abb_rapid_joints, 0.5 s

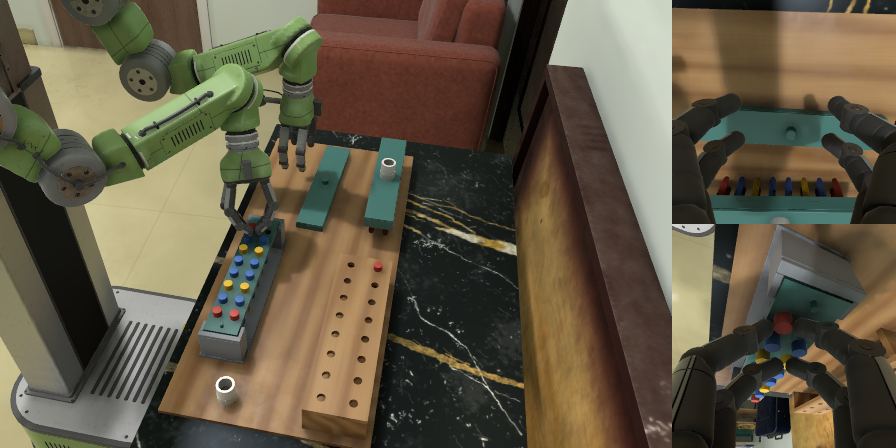R joints -47 -3 25 82 97 146 137, 392 -6 811, 18 -39 -90, 91 41 1, 15, tips 18 -16 147, 18 16 147, -18 9 144, -18 -8 144. L joints 4 -7 20 100 120 148 26, 426 224 823, 0 0 -100, 0 100 0, 71, tips 18 43 146, 18 -43 146, -18 -43 146, -18 43 146. Torso joints 728. Base. Camera 668 -792 1597, -11 72 -69, 98 18 4
T_ROB_R: MoveAbsJ [-47.4,-3.0,24.5,82.0,96.7,145.6,137.4], vmax, fine, tool0;
T_ROB_R: g_MoveTo 15.3;
T_ROB_R: Set_thumb [18.4,-15.8,146.7];
T_ROB_R: Set_index [18.4,15.5,146.9];
T_ROB_R: Set_middle [-18.4,8.6,144.2];
T_ROB_R: Set_ring [-18.4,-8.4,144.1];
T_ROB_L: MoveAbsJ [4.1,-7.2,19.6,100.2,119.8,147.9,25.8], vmax, fine, tool0;
T_ROB_L: g_MoveTo 70.6;
T_ROB_L: Set_thumb [18.4,43.5,146.2];
T_ROB_L: Set_index [18.4,-43.1,146.4];
T_ROB_L: Set_middle [-18.4,-43.4,146.4];
T_ROB_L: Set_ring [-18.4,43.2,146.3];
Set_torso [728.1];
Set_base [0.0,0.0,0.0];

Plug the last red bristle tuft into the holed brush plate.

T_ROB_R: MoveAbsJ [-43.2,-0.5,27.4,80.1,94.8,146.7,129.2], vmax, fine, tool0;
T_ROB_R: g_MoveTo 23.2;
T_ROB_R: Set_thumb [18.4,-19.8,146.7];
T_ROB_R: Set_index [18.4,19.5,146.9];
T_ROB_R: Set_middle [-18.4,19.0,146.4];
T_ROB_R: Set_ring [-18.4,-18.7,146.2];
T_ROB_L: MoveAbsJ [4.1,-7.1,19.6,100.1,119.8,147.8,25.8], vmax, fine, tool0;
T_ROB_L: g_MoveTo 71.0;
T_ROB_L: Set_thumb [18.4,44.3,146.2];
T_ROB_L: Set_index [18.4,-43.4,146.4];
T_ROB_L: Set_middle [-18.4,-44.2,146.4];
T_ROB_L: Set_ring [-18.4,43.5,146.3];
Set_base [0.1,0.0,0.0];
